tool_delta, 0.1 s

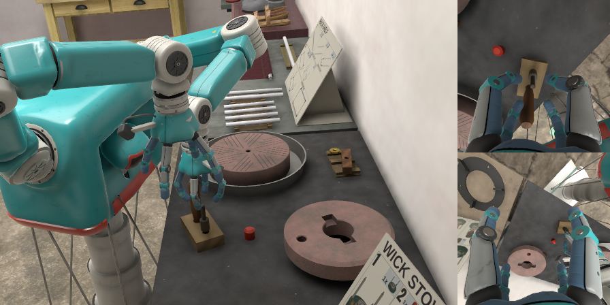R -125 474 826, 0 100 0, 30 0 95, 126, tips 0 -73 123, 72 0 123, 0 72 123, -72 0 123. L -115 653 1014, 0 100 -1, -18 -1 -98, 53, tips 0 33 123, 33 0 123, 0 -34 123, -33 0 123. Base. Camera 785, -4 47 88, 100 8 0

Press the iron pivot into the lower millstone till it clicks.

R500500500 L499497522500500500492t500497500i496500500m500504500r504500500 B500500500
